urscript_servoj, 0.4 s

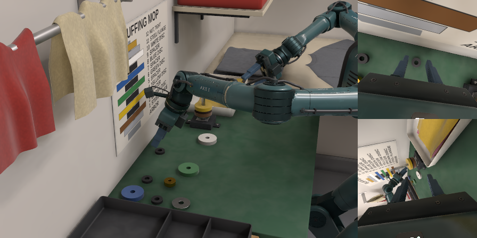R joints 105 69 -115 133 -135 21 -45, 448 -122 113, 59 66 -46, -31 -35 -89, 50. L joints 97 34 -105 74 82 -61 -137, 651 220 48, 43 0 -90, -1 -100 0, 45. Torso joints 275. Base. Camera 229 1330 700, 28 -85 -44, -95 -30 -1
servoj([1.8244, 1.2074, -2.0150, 2.3230, -2.3495, 0.3651, -0.7790]) # right
rq_move(138) # right
servoj([1.6999, 0.5999, -1.8399, 1.2882, 1.4288, -1.0718, -2.3872]) # left
rq_move(151) # left
set_torso([0.275])
set_base([0.000, 0.000, 0.0000])

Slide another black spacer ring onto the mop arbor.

servoj([1.8208, 1.2070, -2.0141, 2.3222, -2.3541, 0.3645, -0.7768]) # right
servoj([1.6928, 0.5929, -1.8705, 1.2884, 1.4264, -1.0390, -2.3714]) # left
rq_move(158) # left
set_base([0.000, 0.000, -0.0001])
